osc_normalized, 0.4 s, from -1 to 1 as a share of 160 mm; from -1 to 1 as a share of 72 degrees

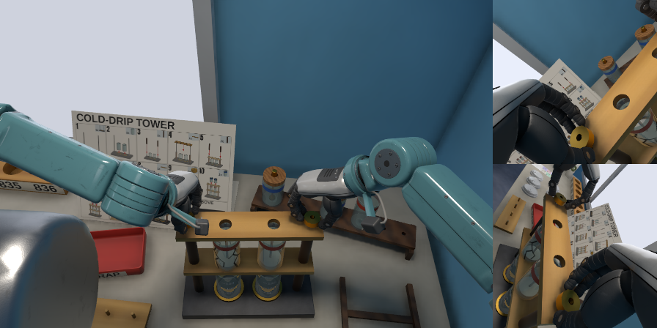R 439 -293 309, 0 -1 -100, 43 90 -1, 28, tips 17 25 124, 24 67 125, 6 69 125. L 408 -67 310, 0 0 -100, -100 7 0, 28, tips 14 -25 124, 24 -69 125, 7 -68 124. Base. Camera 15 -220 894, 68 8 -73, 12 -99 1

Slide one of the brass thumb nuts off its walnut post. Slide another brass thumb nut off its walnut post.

[0.002, 0.000, -0.002, 0.004, 0.004, -0.560, 0.37, 0.000, 0.000, 0.000, 0.000, 0.000, 0.000, 0.000, 0.000, 0.000, -0.001, 0.001, -0.001, 0.002, -0.001, -0.188, 0.41, 0.000, 0.000, 0.000, 0.000, 0.000, 0.000, 0.000, 0.000, 0.000, 0.000, 0.000, 0.000]
